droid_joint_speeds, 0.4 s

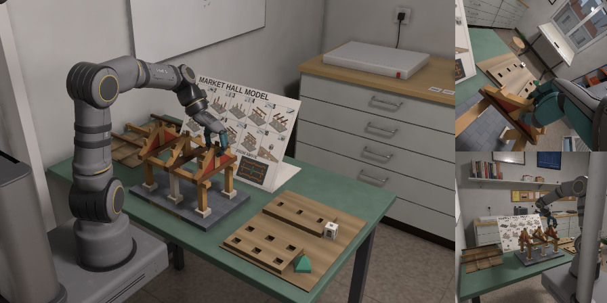R joints -28 2 -21 109 -37 77 107, 415 -60 200, -1 0 -100, 1 -100 0, 20, tips 13 23 104, 18 55 105, 3 56 105. Torso joints 507. Base. Camera -443 -777 803, 69 54 -48, 62 -79 0

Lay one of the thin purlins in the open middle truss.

[0.00, -0.02, 0.00, -0.03, 0.00, 0.05, -0.02, 0.70, 0.000, 0.000, 0.000, 0.000, 0.000, 0.000, 0.000, 0.000, 0.000, 0.000, 0.000, 0.000, 0.000]
